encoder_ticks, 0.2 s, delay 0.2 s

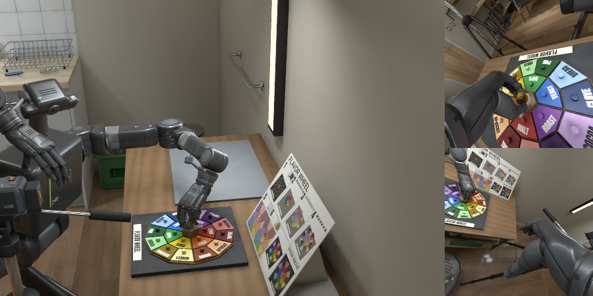R joints 165 64 -82 115 119 -115 58, 267 -275 393, -1 1 -100, 100 0 -1, 96, tips 15 -12 123, 21 106 124, 4 106 125, -13 107 122, -28 104 102. L joints 101 26 -88 71 126 -81 -73, 527 63 71, 0 0 -100, 44 90 0, 20, tips 16 -28 124, 25 -65 126, 5 -62 125, -10 -43 56, -22 -42 51. Torso joints 187. Base. Camera 1021 -1234 997, -25 87 -43, 96 28 -1
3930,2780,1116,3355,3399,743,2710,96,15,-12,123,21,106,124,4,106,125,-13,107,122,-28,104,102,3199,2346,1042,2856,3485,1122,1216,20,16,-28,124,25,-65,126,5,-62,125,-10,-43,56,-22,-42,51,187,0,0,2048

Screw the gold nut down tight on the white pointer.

3931,2780,1117,3355,3400,743,2711,96,15,-12,123,21,106,124,4,106,125,-13,107,122,-28,104,102,3217,2344,1053,2852,3492,1100,1226,27,17,-24,124,25,-68,126,5,-65,125,-11,-43,56,-22,-42,51,187,0,0,2048
